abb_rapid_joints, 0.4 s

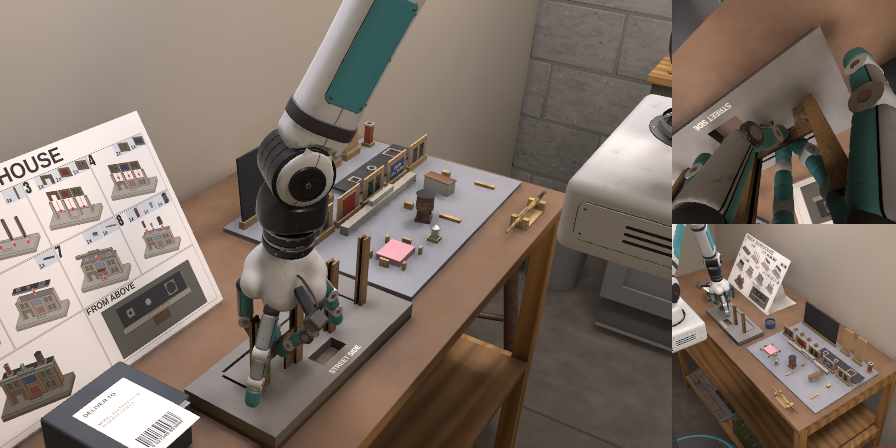R joints -42 44 110 -12 22 52, 443 325 78, 10 -2 -99, 99 2 10, 2, tips 0 -7 146, 89 -29 145, 6 8 148, -6 8 148, -89 -29 145. Torso joints 865. Base. Camera -16 952 690, 45 -74 -49, -84 -54 4
MoveAbsJ [-42.5,44.3,110.3,-12.0,22.1,52.3], vmax, fine, tool0;
g_MoveTo 2.4;
Set_thumb [0.0,-7.2,145.7];
Set_index [89.3,-29.2,145.3];
Set_middle [6.2,8.3,147.7];
Set_ring [-6.4,7.7,148.4];
Set_little [-89.3,-28.7,145.2];
Set_torso [864.7];
Set_base [0.0,0.0,0.0];

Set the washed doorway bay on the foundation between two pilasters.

MoveAbsJ [-42.5,44.3,110.2,-12.0,22.1,52.2], vmax, fine, tool0;
g_MoveTo 5.7;
Set_thumb [0.0,-9.4,145.0];
Set_index [89.9,-29.2,144.6];
Set_middle [6.9,10.2,147.0];
Set_ring [-7.0,8.9,147.7];
Set_little [-89.2,-28.6,145.3];
Set_base [-0.1,0.0,0.0];
